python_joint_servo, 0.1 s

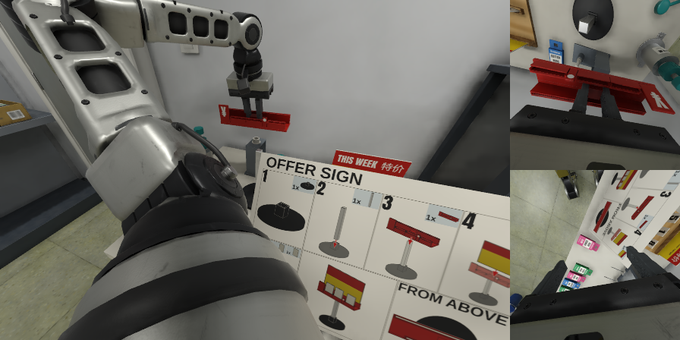R joints 137 6 -106 71 -43 98 -118, 404 9 355, 0 0 -100, 0 100 0, 110. L joints 39 135 -44 106 115 -73 36, 244 581 252, 18 21 -96, -77 64 -1, 22. Torso joints 344. Base. Head 71 36. Camera 69 82 433, 27 77 -58, 94 -33 0
right.servo_j([2.391, 0.102, -1.843, 1.240, -0.752, 1.703, -2.064])
right.gripper.move(0.110)
left.servo_j([0.683, 2.359, -0.761, 1.844, 2.003, -1.265, 0.625])
left.gripper.move(0.022)
torso.move(0.344)
base.move(0.000, 0.000, 0.000)
head.move(1.231, 0.621)

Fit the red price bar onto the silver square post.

right.servo_j([2.389, 0.104, -1.844, 1.245, -0.754, 1.699, -2.063])
left.servo_j([0.829, 2.334, -0.718, 2.031, 1.957, -1.404, 0.800])
left.gripper.move(0.001)
